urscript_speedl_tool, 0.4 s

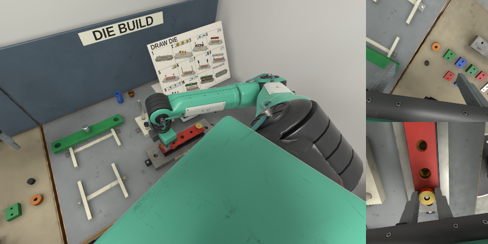R -70 605 350, 0 100 1, 60 1 -80, 28. L -494 431 195, 0 100 0, -57 0 -82, 110. Base. Head -47 53. Camera 685, 0 80 60, 100 0 0

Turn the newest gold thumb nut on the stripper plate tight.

speedl(in_tool([0.001, -0.001, 0.000, -0.01, 0.00, 0.03]), a=5) # right
rq_move(168) # right
speedl(in_tool([0.000, 0.000, 0.000, 0.00, 0.00, 0.00]), a=5) # left
rq_move(0) # left
set_base([0.000, 0.000, 0.000])
set_head([0.00, 0.00])
